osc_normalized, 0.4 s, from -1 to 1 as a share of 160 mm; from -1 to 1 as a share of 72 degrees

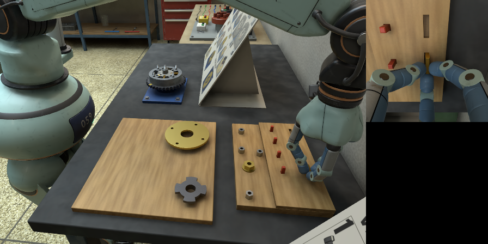R 631 -249 902, -1 0 -100, 85 -52 -1, 5, tips 0 -10 147, 10 6 147, -8 5 147. Base. Camera 443 -610 1246, -11 82 -57, 99 11 -3

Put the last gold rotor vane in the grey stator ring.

[-0.030, 0.017, 0.167, 0.000, 0.001, -0.014, 1.00, 0.000, 0.008, -0.005, -0.013, -0.013, -0.011, 0.009, -0.002, -0.003, 0.000, 0.000, 0.000]
